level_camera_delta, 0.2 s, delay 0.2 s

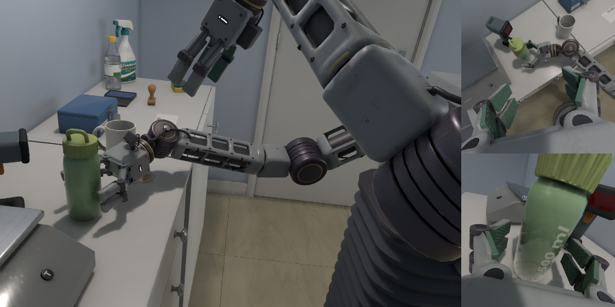R -254 423 660, -53 20 -82, -84 0 54, 100. L -43 162 646, -44 88 17, 34 -2 94, 92. Camera 481, 4 42 91, 99 -10 0

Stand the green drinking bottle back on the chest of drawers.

R538475557507499495500 L500500501
